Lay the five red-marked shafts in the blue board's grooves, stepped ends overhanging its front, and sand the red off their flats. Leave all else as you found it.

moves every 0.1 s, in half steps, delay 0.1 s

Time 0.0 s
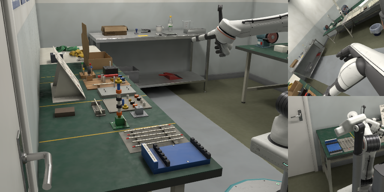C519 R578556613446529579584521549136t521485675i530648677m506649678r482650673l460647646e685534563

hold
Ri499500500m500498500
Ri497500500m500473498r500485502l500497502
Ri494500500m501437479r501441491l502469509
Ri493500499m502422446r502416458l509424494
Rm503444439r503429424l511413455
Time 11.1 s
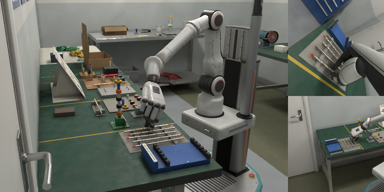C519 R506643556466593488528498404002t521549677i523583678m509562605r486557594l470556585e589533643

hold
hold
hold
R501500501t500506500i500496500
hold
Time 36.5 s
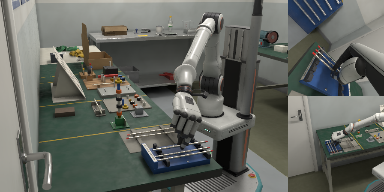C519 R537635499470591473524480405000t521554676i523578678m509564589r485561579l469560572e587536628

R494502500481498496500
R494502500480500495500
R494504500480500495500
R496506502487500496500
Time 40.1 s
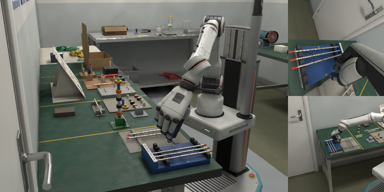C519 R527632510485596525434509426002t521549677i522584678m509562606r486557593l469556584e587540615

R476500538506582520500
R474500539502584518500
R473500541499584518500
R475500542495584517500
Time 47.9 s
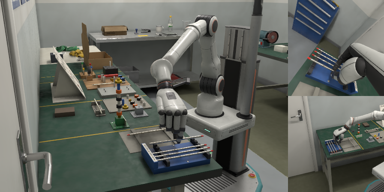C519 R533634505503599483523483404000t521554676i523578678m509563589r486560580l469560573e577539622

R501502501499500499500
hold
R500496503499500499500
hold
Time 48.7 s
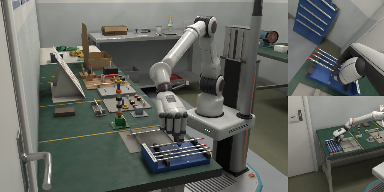C519 R534636505505598480523479405000t521554676i523578678m509563589r486560580l469560573e577539622

R497504503473500491500
R494504503474502492500
R496506502479502494500
R497506500487500496500
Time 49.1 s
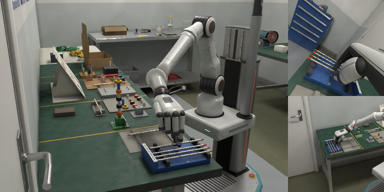C519 R533636504510592463521462410000t521554676i523578678m509563589r486560580l469560573e574540623

R499508501
R500506503499500499500
R500504503
hold
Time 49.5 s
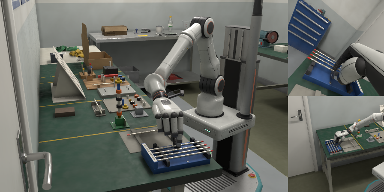C519 R533638503511591459521458412000t521554676i523578678m509563589r486560580l469560573e573540622

hold
Rt502507498i501494498m500501500
R500496503t500502499i500498499m500501500
R499494504t500499500i500501500m500499500
R499492504t500499500i500501500m500499500
R500490506t500498500i500502500
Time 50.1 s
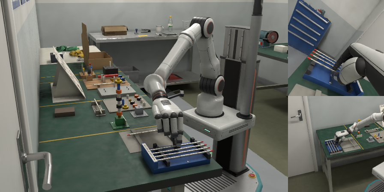C519 R533638504511591459521458412000t521552676i523579678m509563590r486560580l469560573e573540622

R500486506t500498500i500502500
R500480506503504500500i499503500m500500501r500499501l500499501
R497478506507510498500i499503500m500500503r500500505l501497504
R496480510515520495500t500499500m500499510r500498505l501496506
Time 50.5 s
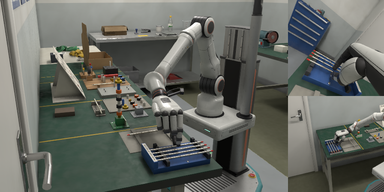C519 R532635504511591460519459411000t521551676i523581678m509563590r486560580l469559573e575539624

R493484516524532489500m500499507r500498510l500499506
R493488516528536491500i500501500m500497507l500499503
R492494514528534493500m500498505r500499507l501500502
R492494514523534496500m500499505r500500503l501500502
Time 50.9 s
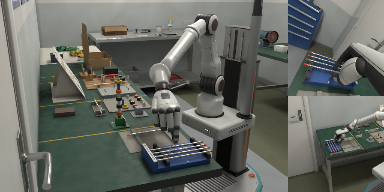C519 R531633507510596472498472404001t521550676i522583678m509561598r486557590l469557579e580537628

R493496516518534501500r500500502l501500502
R495496517516534504500m500501502l500500502
R495498517513532507500m499501502r500500501l500500502
R495498517510530507500l500500502
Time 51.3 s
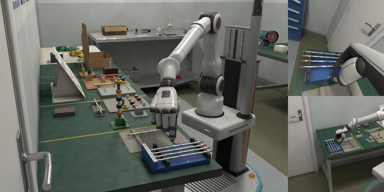C519 R529633511506599485470487406001t521550676i523584678m509561604r486557593l469556582e586535632

R495498514507528507500m500501502l501500502
R495498514507528507500
R495498514509526505500l501499501
R495498514509526505500
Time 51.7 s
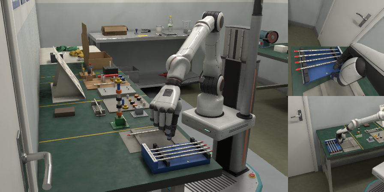C519 R527632514499599489450491414002t521550676i523584678m509562606r486557594l470556584e589534634

R493500516509530505500
R494500519509534508500
R492500520509536508500
R489500523509544508500
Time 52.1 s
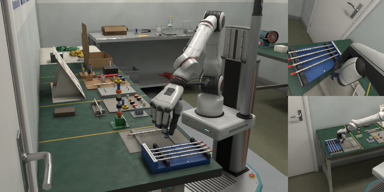C519 R526632518494600495432493427002t521550676i523584678m509562606r486557594l470555584e591534635

R485500527512554508500
R483498530510562510500
R480498536510574510500
R479498540506582508500
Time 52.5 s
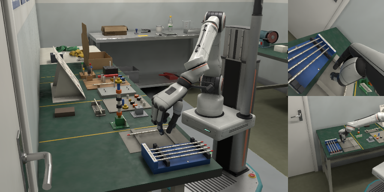C519 R522632524489599504408492461002t521550676i523584678m509562606r486557594l470555584e591535628

R480500542504584507500
R479502543503584506500
R479502543499586504500
R479502546497586503500
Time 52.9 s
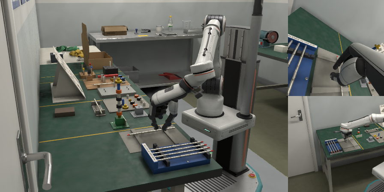C519 R518632531490599509402489514002t521550676i523584678m509562606r486557594l470555584e588539619

R479500546494584500500
R479502546493584499500
R479502546490582499500
R483508542491574497500
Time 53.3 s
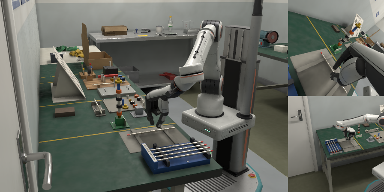C519 R512632541495600506435492576002t521550676i523584678m509562606r486557594l470555584e579545607

R486516536493564496500
R491524524496544496500
R496526516499524499500
R500520508500510500500
